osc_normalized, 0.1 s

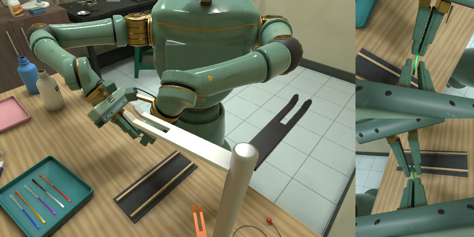R 543 -195 99, 28 65 -71, 92 -39 0, 3. L 558 -161 93, -18 -42 -89, -92 39 0, 13. Camera 984 -58 534, -76 -3 -65, -4 100 0

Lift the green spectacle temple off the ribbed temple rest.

[0.000, 0.000, 0.000, 0.000, 0.000, 0.000, 1.00, 0.000, 0.000, 0.000, 0.000, 0.000, 0.000, 0.99]
